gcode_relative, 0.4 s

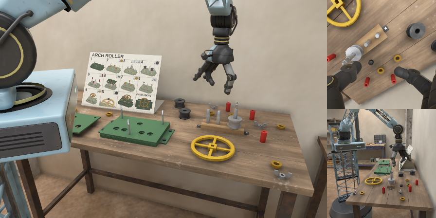R 734 352 181, 0 -1 -100, -27 96 -1, 69, tips 0 -56 176, 30 121 160, 0 36 165, -30 121 160. Base. Camera 244 -537 510, 24 88 -40, 96 -27 -1

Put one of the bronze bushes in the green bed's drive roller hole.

G91 G1 X17.9 Y64.8 Z-17.8 A0.2 B0.1 C3.1 S47.0
M100 (thumb) 0.0 12.5 -15.2
M100 (middle) 0.0 -3.9 -0.7
